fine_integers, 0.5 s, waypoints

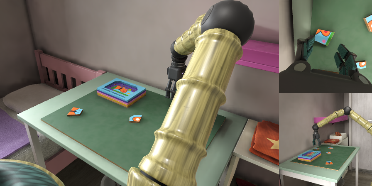R 844 -446 85, -1 1 -100, -76 65 1, 72. Camera -114 -228 619, 87 -4 -49, -3 -100 2
84444,-44585,8453,13080,-28518,-153,7199

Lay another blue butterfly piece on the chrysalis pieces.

84526,-46667,5781,10467,-29565,-129,7200
